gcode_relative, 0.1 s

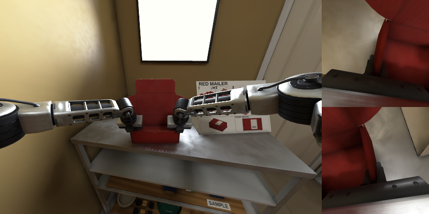R 594 -100 890, 46 -2 -89, -4 -100 0, 9. L 604 125 889, 45 -2 -89, -4 -100 0, 9. Base. Camera 132 -2 1256, 90 -2 -43, -3 -100 0

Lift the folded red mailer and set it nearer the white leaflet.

T1 G91 G1 X0.4 Y0.3 Z7.7 A0.0 B0.0 C0.0 S0.0
T2 G91 G1 X0.5 Y0.3 Z6.9 A0.0 B0.0 C0.0 S0.0
